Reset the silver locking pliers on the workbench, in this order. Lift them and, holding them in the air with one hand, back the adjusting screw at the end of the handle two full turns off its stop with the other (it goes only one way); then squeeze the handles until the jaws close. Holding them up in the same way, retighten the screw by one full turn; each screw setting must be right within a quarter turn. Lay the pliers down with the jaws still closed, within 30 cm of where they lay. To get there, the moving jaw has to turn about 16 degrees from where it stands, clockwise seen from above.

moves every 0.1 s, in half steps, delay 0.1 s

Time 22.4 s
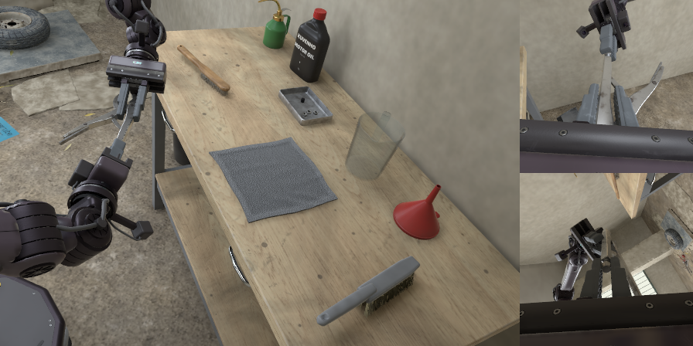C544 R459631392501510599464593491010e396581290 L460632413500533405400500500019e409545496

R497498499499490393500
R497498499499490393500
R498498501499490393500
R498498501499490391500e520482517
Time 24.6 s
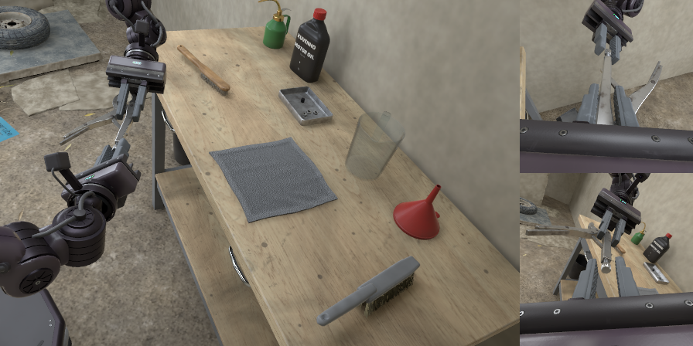C544 R459632392501511599582442505022e405571295 L459632412499532405400500501019e409545496

R497494463501500502500
R497492451e486500469 L502498508500496500500
R496492449501500504500 L509502522501488502500
R494492456500500506500 L519508540502478506500
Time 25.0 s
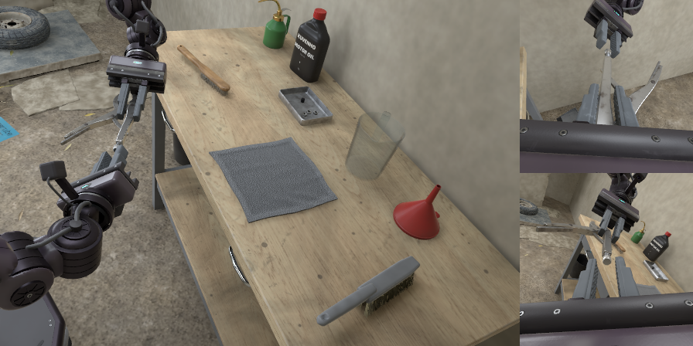C544 R460631386501510599582443505022e403570291 L460632413501532405400500499019e409545496

R495494466500500506500 L530512555502468506500
R498496480501500508500 L539516567502460506500
R497496490501502516500 L547520575502452508500
R497498497500502521500 L549520575503448510500
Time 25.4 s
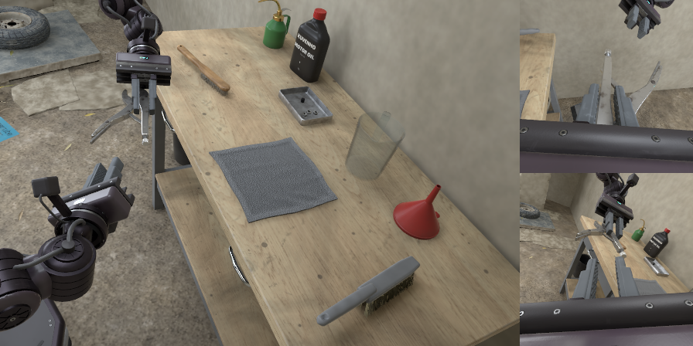C544 R459630378500510599585448505022e401569286 L467635425521535408403496476019e408543496

R497498499500502521500 L550520570503446510500
R497498499500502521500 L551520566505446509500
R495498497500502521500 L551518561504448507500
R495498497500502521500 L548518558504448507500
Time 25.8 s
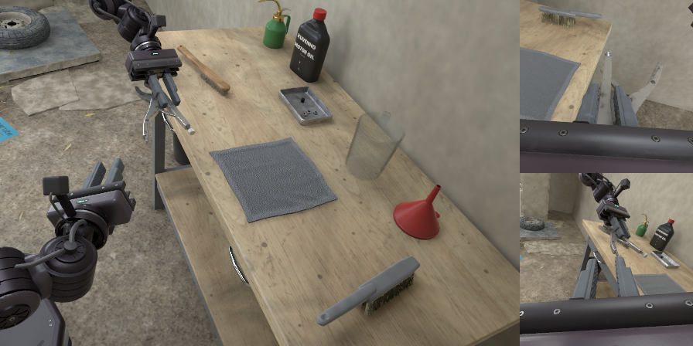C544 R460630378500510599593463503022e400570285 L479641441552540425420491440019e407543496

R496498499500502521500 L547520556503446510500
R496498499500502521500 L547520554503446510500
R496498499500502519500 L546518552505446509500
R497498499500502519500 L545518549505446509500
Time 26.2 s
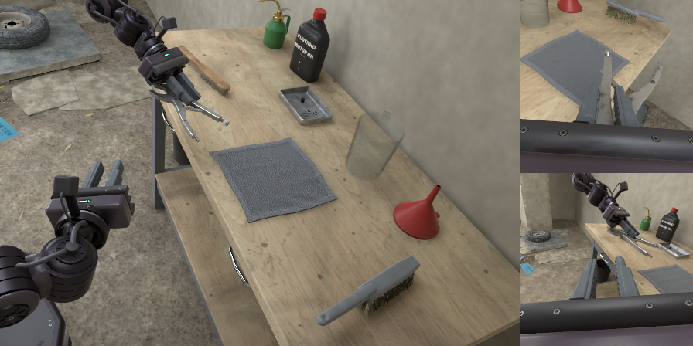C544 R459630378500510600598478502022e399570285 L490646454575546452451489414019e407545496

R497498497500502521500 L543516547503446510500
R495498497500502521500 L543516549504446507500
R496498499500502521500 L541516550504448507500
R497498499500502521500 L539516548505448509500
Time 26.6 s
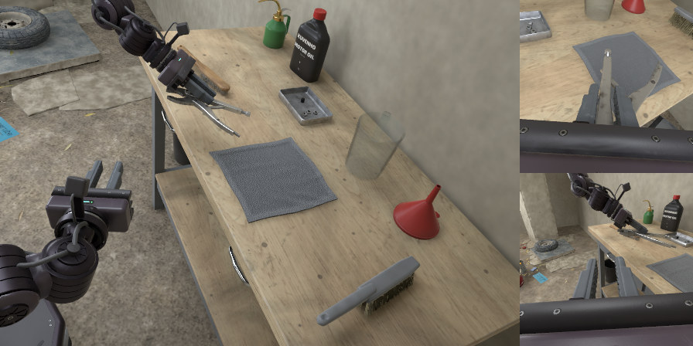C544 R459630378500510600600494500022e399571284 L500651465584552487490490401019e408549496

R497498499500502521500 L536514545503450510500
R497498499499502521500 L532512542502454508500
R496496499500502519500 L530512541504456507500
R495496497500502519500 L527516538504458505500
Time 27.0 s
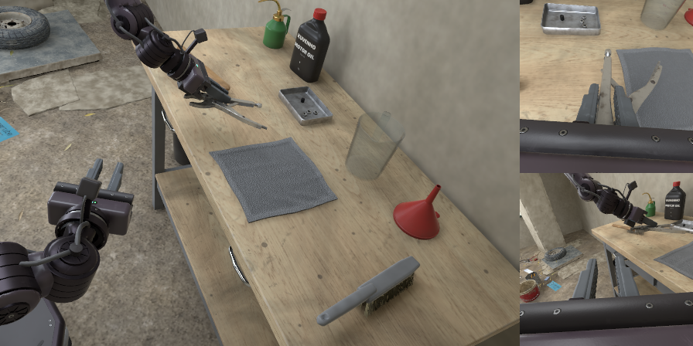C544 R460630378500510599599511499022e398571283 L509655476579558519528493404019e410557493

R495498497500502521500 L526520534504462505500e526556469
R497498499500502521500 L520528529502466506500e528556464
R496498499500502521500 L516538524501470504500
R496498499500502521500 L510544518501478504500
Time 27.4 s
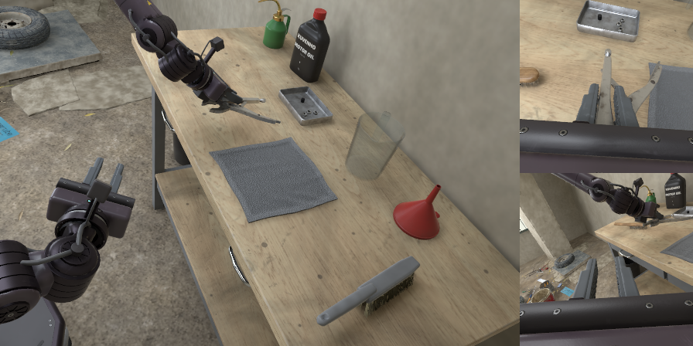C544 R460630378500510599596526497022e398572283 L515661484567561543555498417019e415568487

R496498499500502521500 L505544509501488502500
R495498497500502521500 L499540504502494499500
R495498497500502519500 L497538499
R496498499500502519500 L497532497
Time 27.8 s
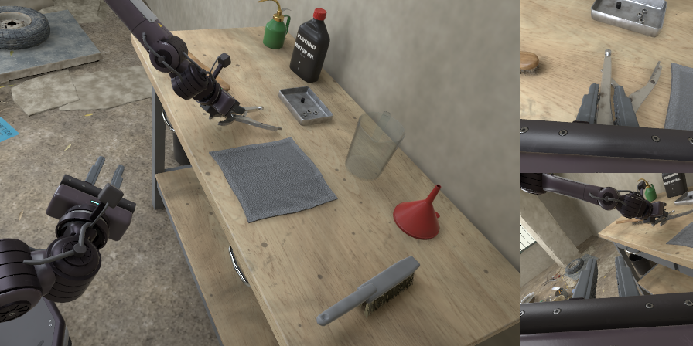C544 R460630378500510600591542496022e397572282 L517672488560562551565500424019e418578479

R497496499500502521500 L495526497
R497498499500502521500 L496522499
R497498499500502521500 L497516499
R497498497499502517500 L497508499
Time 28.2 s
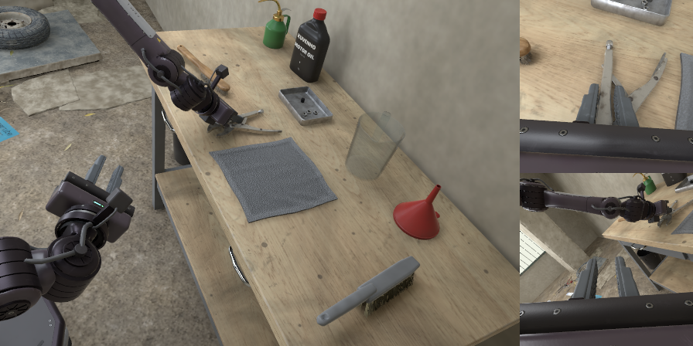C544 R459630378500510600583556494022e396573282 L517679488560561551565500424019e419583475

R495498497
L495498497
hold
R497498499
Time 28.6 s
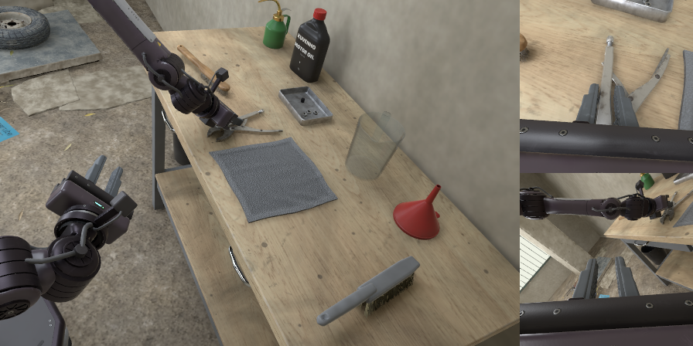C544 R459630378500510599578562493022e396573282 L517681488560561551565500424019e420584473

L497494499500500500500
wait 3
L497496499500500500510
L497496499500500500503
L497492499
L496484499
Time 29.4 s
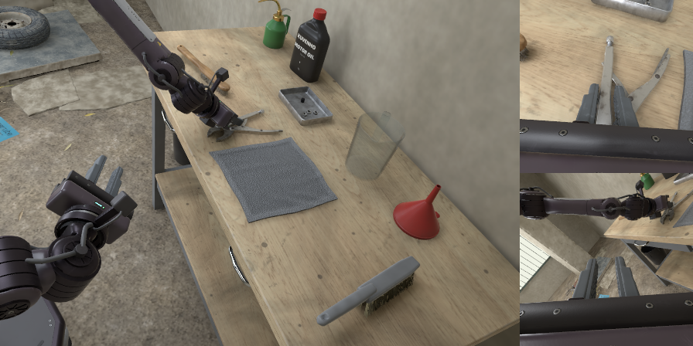C544 R459630378500510599578562493022e396573282 L517681488560561551565500424021e420584473

L496478499
L496476499
L496478499
hold
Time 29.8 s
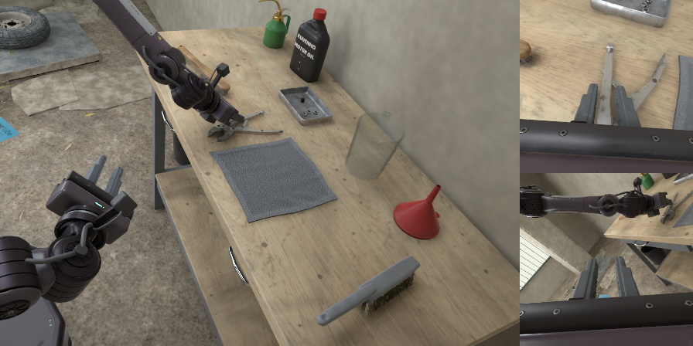C544 R459630378500510599578562493022e396573282 L517677488560561551565500424022e419581476

hold
L497498499
hold
L499496498502500499540
L501498497502500499540
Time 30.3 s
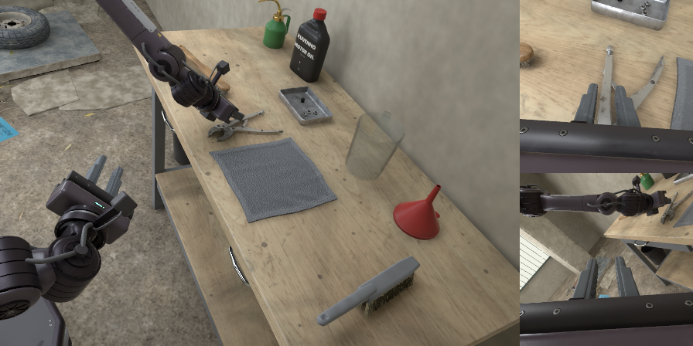C544 R459630378500510599578562493022e396573282 L517676488560562551565500424022e419581477

L505498496500500500540
L511496494500500500540
L514496491500502500540
L513498489500502500540
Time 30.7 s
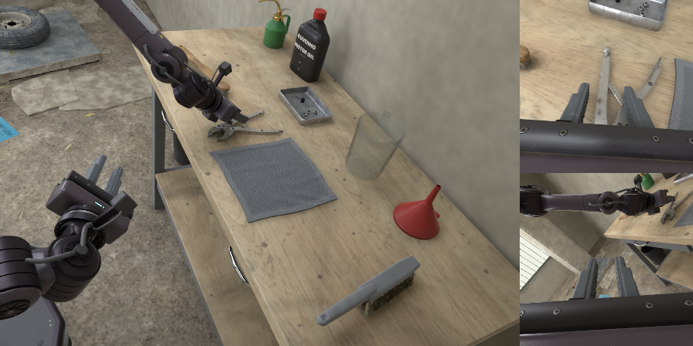C544 R459630378500510599578562493022e396573282 L519676487560561552565500424050e420582475

L514498491500500500540
L515498493500500500500
L510498493
L506496494
